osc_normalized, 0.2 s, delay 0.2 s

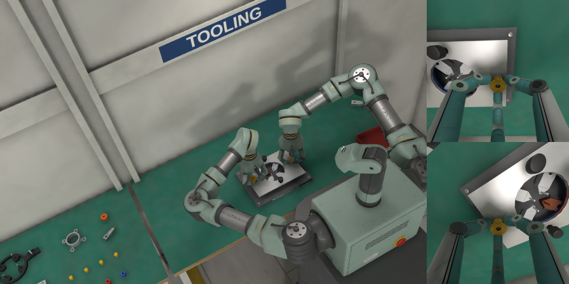R 468 -23 60, 0 0 -100, 87 50 0, 27, tips 0 -20 146, 20 9 147, -19 11 146. L 471 152 60, 0 0 -100, -47 88 0, 27, tips 0 21 146, 19 -11 146, -18 -10 147. Base. Camera -482 547 1535, 62 -18 -76, -45 -88 -16

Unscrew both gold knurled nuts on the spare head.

[-0.001, -0.002, -0.002, -0.002, 0.003, -0.712, 0.54, 0.000, 0.000, 0.000, 0.000, 0.000, 0.000, 0.000, 0.000, 0.000, 0.003, -0.002, 0.003, 0.001, -0.001, -0.715, 0.55, 0.000, 0.000, 0.000, 0.000, 0.000, 0.000, -0.010, -0.008, 0.001, 0.000, 0.000, 0.000]
